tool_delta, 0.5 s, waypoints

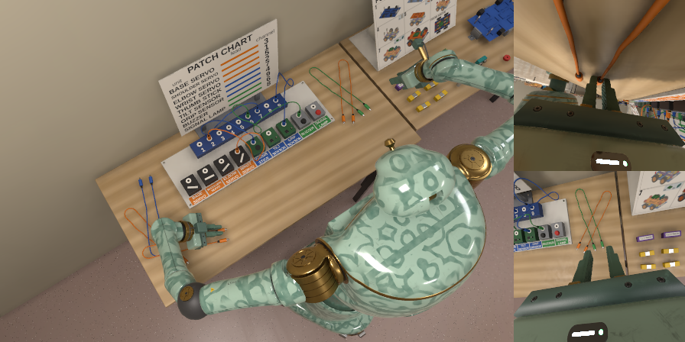R 476 1162 771, -30 87 39, 79 1 61, 26. L -115 1397 313, 74 65 17, -22 0 97, 11. Base. Camera 1412, 1 93 36, 100 -1 0

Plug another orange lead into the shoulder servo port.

R500500500 L500500501500500500489 B500500500
